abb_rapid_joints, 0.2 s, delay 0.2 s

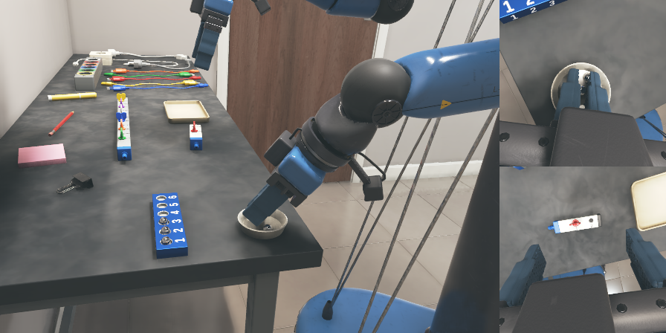R joints 0 0 112 1 -96 -4, 486 -214 915, 27 2 -96, 7 -100 0, 94. L joints -4 -20 98 20 -47 -30, 403 140 768, 50 -28 -82, -42 -90 6, 11. Torso joints 745. Camera 478 622 1049, -11 -91 -40, -99 10 6
T_ROB_R: MoveAbsJ [0.3,-0.1,111.9,1.0,-96.2,-4.0], vmax, fine, tool0;
T_ROB_R: g_MoveTo 94.0;
T_ROB_L: MoveAbsJ [-3.5,-20.1,97.8,20.0,-47.4,-30.2], vmax, fine, tool0;
T_ROB_L: g_MoveTo 10.8;
Set_torso [744.9];

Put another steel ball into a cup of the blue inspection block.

T_ROB_R: MoveAbsJ [0.3,0.0,111.7,1.0,-96.1,-4.0], vmax, fine, tool0;
T_ROB_L: MoveAbsJ [-4.3,-14.6,98.7,17.2,-52.6,-26.7], vmax, fine, tool0;
T_ROB_L: g_MoveTo 8.5;
